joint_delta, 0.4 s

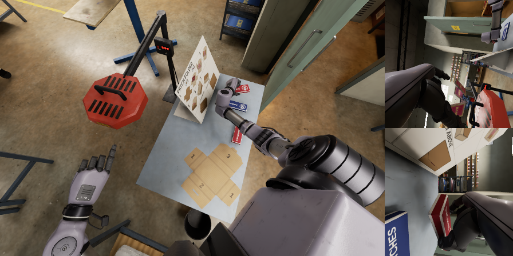R joints 2 26 66 -45 -65 44, 383 -648 76, -40 -67 -62, 78 -61 15, 31, tips 14 13 124, 23 73 126, 5 44 67, -11 40 59, -27 38 54. L joints 0 20 117 -97 51 86, 468 111 356, 78 -37 -51, 4 84 -54, 71, tips 15 12 123, 26 -105 125, 5 -43 74, -11 -40 66, -27 -37 59. Torso joints 652. Base. Camera 199 -40 839, 25 -26 -93, -72 -69 0

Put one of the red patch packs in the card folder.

R297525791480612392485t502515498i499485497m500501496r500502497l500501497 L500500500499500500501t500500500i500501500m500500501r500500500l500500500 B500500500
